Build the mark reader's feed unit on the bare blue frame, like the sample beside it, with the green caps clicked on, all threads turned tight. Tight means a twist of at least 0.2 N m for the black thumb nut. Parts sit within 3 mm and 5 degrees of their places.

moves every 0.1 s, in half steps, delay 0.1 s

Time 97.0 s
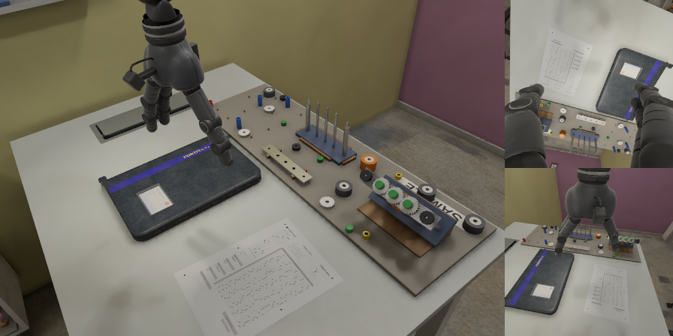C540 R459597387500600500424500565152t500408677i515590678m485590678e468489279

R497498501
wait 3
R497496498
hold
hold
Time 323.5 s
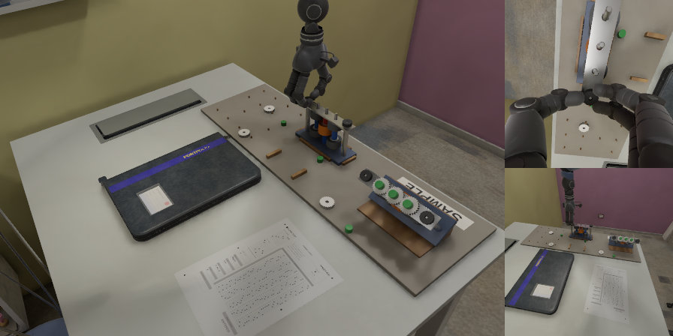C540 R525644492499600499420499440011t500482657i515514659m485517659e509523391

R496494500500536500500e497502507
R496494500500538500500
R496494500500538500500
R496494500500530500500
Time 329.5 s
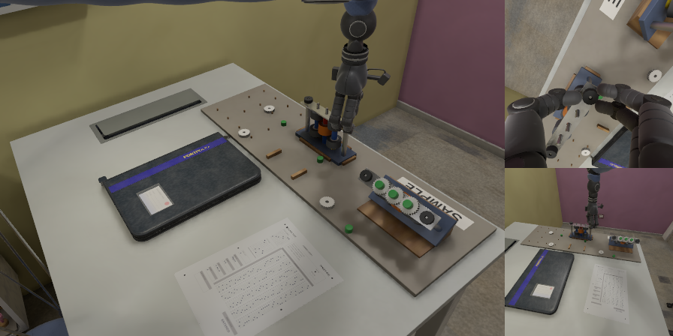C540 R547644460500600499455499411018t500479659i515520660m485519660e512521365

Rt500498500i500494500m500499500
Rt500504497i500496498m500496498
Rt500511493i500492495m500492495
Rt500516490i500489492m500488493
R498494499500502500500t500513493i500490494m500490495
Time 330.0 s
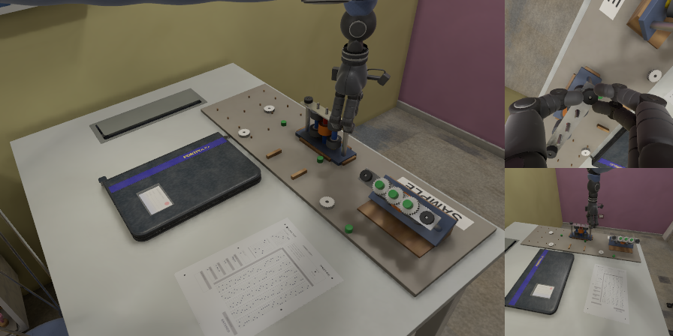C540 R547644460500600499455499411013t500481657i515517659m485516659e512521365

R496494498500514500500t500513493i500489494m500490495
R496494498500528500500
R496494498500536500500t500514493i500488494m500489495
R496494498500536500500
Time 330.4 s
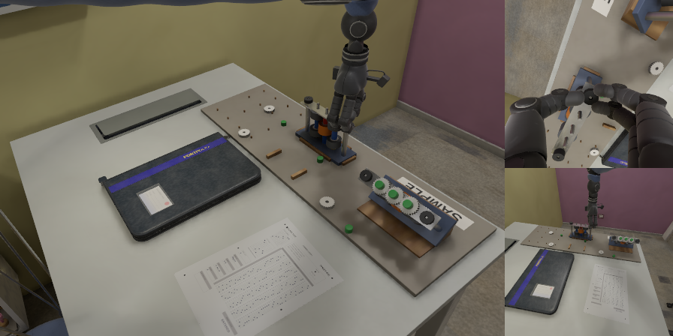C540 R547644460499600499439498421011t500482657i515516659m485515659e512521365

R497494496500536500500e500498509
R497494496500538500500
R496494498501538498500
R496494498501536498500
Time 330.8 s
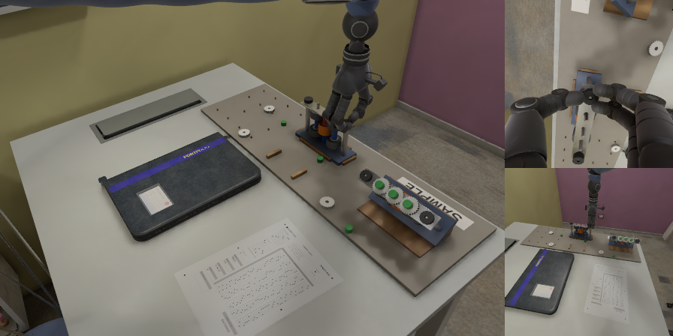C540 R547644460499600499420499440011t500482658i515515659m485515659e512521365

R496494498500536500500
R496494498500538500500
R496494498500538500500
R496494498500534500500
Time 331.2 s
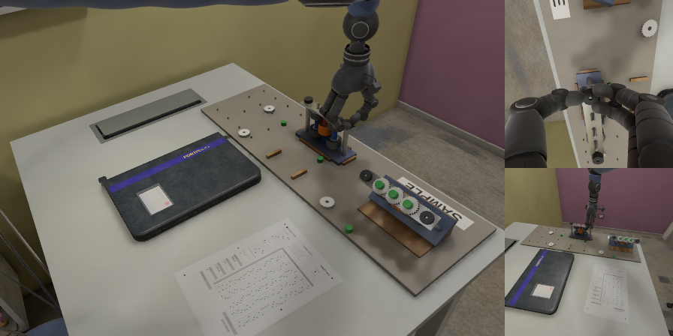C540 R547644460498600500407498464011t500482658i515515659m485515659e512521364

R496494498500522500500
hold
hold
R496494500501518498500
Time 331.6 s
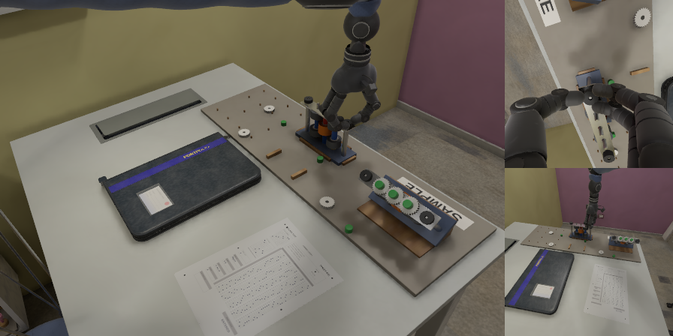C540 R547644460498600500404498473011t500482658i515514659m485516659e512521364

R496494498501530498500
R496494498500522500500
Ri500491495m500487494
hold
